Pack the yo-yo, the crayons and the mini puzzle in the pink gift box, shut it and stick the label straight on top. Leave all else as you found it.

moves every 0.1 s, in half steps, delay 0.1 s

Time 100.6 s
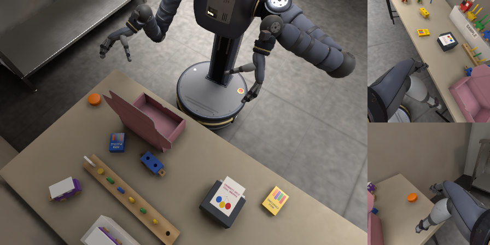C562 R427691429488567426401489507096t515488623i521606624m504606625r487607622l472604602e465729508 L549670375425563481446459574096t515512623i521394624m504394625r487393622l472396602e643660393

hold
R500496500 L500496500
R500484500e500484500 L500484500e500484500
R500468500e502468501 L500468500e500468500
R500454500e498456499 L500454500e500456500
R502446501e494454492 L500446503e497454497
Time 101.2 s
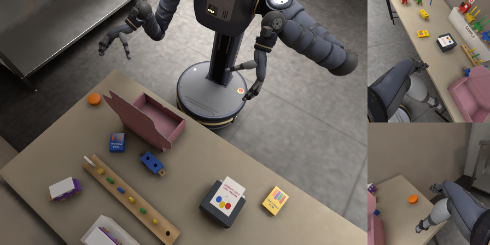C562 R427686429488567426401489507096t515488623i521606624m504606625r487607622l472604602e464726508 L549665375425563481446459574096t515512623i521394624m504394625r487393622l472396602e643657393

R500448500e494454492 L500448500e497456497
R500456500e500458497 L500456500e498458499
R500462500e503460503 L500462500e502460501
R500460500e502460501 L499460502e500458500
R500458500e500458500 L500458500e500458500
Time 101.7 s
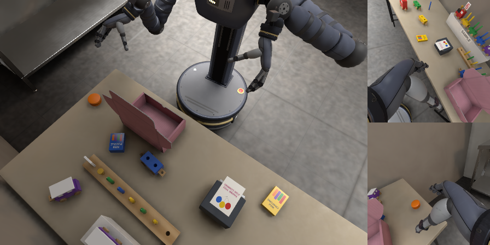C562 R427673429488567426401489507096t515488623i521606624m504606625r487607622l472604602e464714507 L549652375425564481446459574096t515512623i521394624m504394625r487393622l472396602e643645392

R499458502e500458503 L500458500e500458500
R500460500e502458504 L500460500e502458501
R500466500e505462510 L500466500e505460504
R500480500e506472511 L500480500e505470504
hold
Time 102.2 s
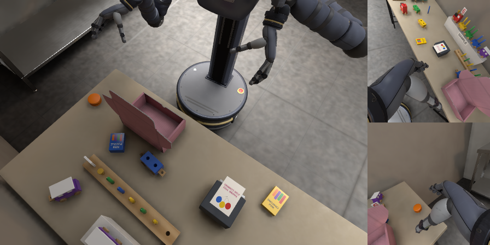C562 R427663429488567426401489507096t515488623i521606624m504606625r487607622l472604602e464702508 L549642375425563481446459574096t515512623i521394624m504394625r487393622l472396602e643633393

hold
R500500500 L500500500
hold
hold
R503490497499490507500
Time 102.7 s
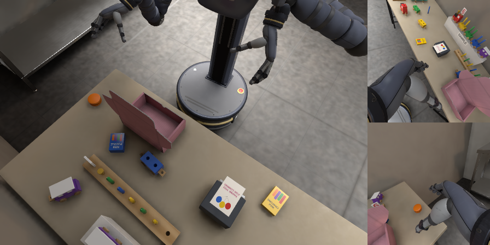C562 R427663429488567426401489507096t515488623i521606624m504606625r487607622l472604602e465701509 L549642375425564481446459574096t515512623i521394624m504394625r487393622l472396602e643632393

R504482493501480514500
R505478491503472518500
R505476491501470520500
R505476491501468520500
R504476490501468520500
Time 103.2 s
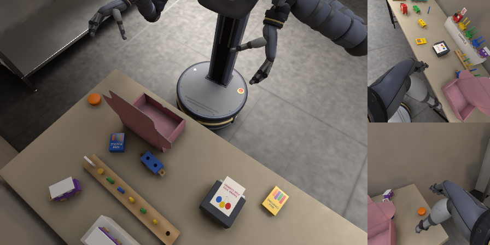C562 R429658427494566425404475485096t515488623i521606624m504606625r487607622l472604602e460699513 L549642375425563481446459574096t515512623i521394624m504394625r487393622l472396602e643632393

R504474490500470521500
R505474488500470521500
R506474490502468523500
R506476490503468521500
R504476490501470520500
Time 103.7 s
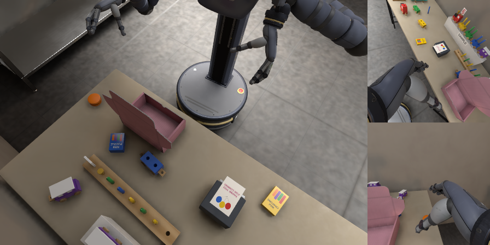C562 R431652424503567426420458458096t515488623i521606624m504606625r487607622l472604602e451694521 L549642375425563481446459574096t515512623i521394624m504394625r487393622l472396602e643632393

R504474490501470520500
R505474488501468520500
R505474488500468521500
R505474488500470521500
R506476490501470520500
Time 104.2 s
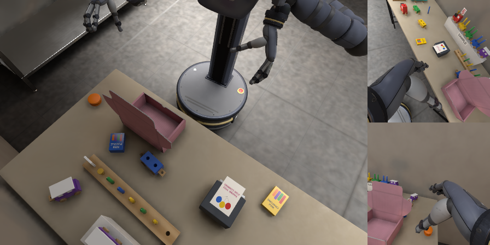C562 R432645421511570429444445438096t515488623i521606624m504606625r487607622l472604602e441685526 L549642375425563481446459574096t515512623i521394624m504394625r487393622l472396602e643632393

R506474490501468520500
R505474488501468520500
R505474488500470521500
R506476487501470520500
R506476490500472518500
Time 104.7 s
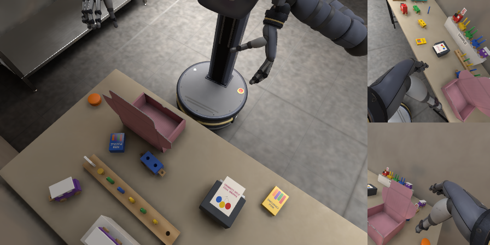C562 R434639418517574434476438425096t515488623i521606624m504606625r487607622l472604602e432674527 L549642375425563481446459574096t515512623i521394624m504394625r487393622l472396602e643632393

R505480491500476516500
R504488495501486508500
hold
R500500500
R500500500500500500500
hold
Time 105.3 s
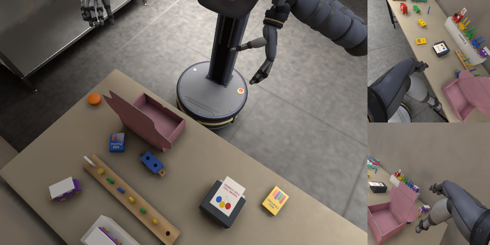C562 R435635417519576437492438422096t515488623i521606624m504606625r487607622l472604602e428669524 L549642375425563481446459574096t515512623i521394624m504394625r487393622l472396602e643632393

B501500500
B508500498
B520500495
B535500491
B547499488
B556499486
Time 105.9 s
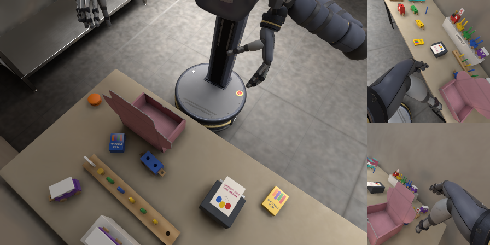C562 R431635412518575437492437423096t515488623i521606624m504606625r487607622l472604602e424669519 L544641370425563481447459575096t515512623i521394624m504394625r487393622l472396602e638632385

B560499487
B560499487
R502500501 B556499487
B549500489
B537500492
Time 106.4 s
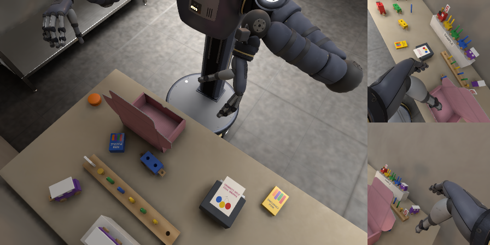C562 R408636392515576436487438423096t515488623i521606624m504606625r487607622l472604602e409669500 L519642343424564486451459577096t515512623i521394624m504394625r487393622l472396602e615632355

B523500494
B509500498
B501500512
B499500530
R504498498 B500500548
